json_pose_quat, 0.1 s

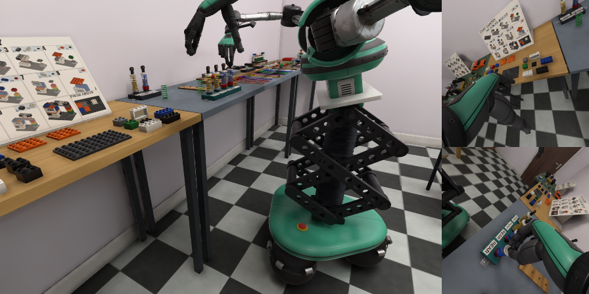R 481 -159 934, 0 -1 -100, 5 100 -1, 6, tips 15 35 125, 24 55 126, 6 56 126, -10 40 66, -22 39 60. L 362 432 1021, -1 0 -100, -98 -19 1, 96, tips 15 12 123, 21 -106 124, 4 -106 125, -13 -107 122, -28 -104 102. Base. Camera 167 1035 1042, 27 -87 -41, -96 -29 -3
{"right": {"position": [0.481, -0.159, 0.934], "rotation": [0.002, 0.027, 1.000, -0.003], "gripper": 0.006, "thumb": [0.015, 0.035, 0.125], "index": [0.024, 0.055, 0.126], "middle": [0.006, 0.056, 0.126], "ring": [-0.010, 0.040, 0.066], "little": [-0.022, 0.039, 0.060]}, "left": {"position": [0.362, 0.432, 1.021], "rotation": [0.005, 0.773, -0.635, -0.004], "gripper": 0.096, "thumb": [0.015, 0.012, 0.123], "index": [0.021, -0.106, 0.124], "middle": [0.004, -0.106, 0.125], "ring": [-0.013, -0.107, 0.122], "little": [-0.028, -0.104, 0.102]}, "base": [0.000, 0.000, 0.000]}

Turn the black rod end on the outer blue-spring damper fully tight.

{"right": {"position": [0.481, -0.159, 0.935], "rotation": [0.002, 0.240, 0.971, -0.001], "gripper": 0.000, "thumb": [0.015, 0.041, 0.123], "index": [0.023, 0.054, 0.125], "middle": [0.006, 0.052, 0.124], "little": [-0.021, 0.039, 0.060]}, "left": {"position": [0.361, 0.432, 1.021]}}
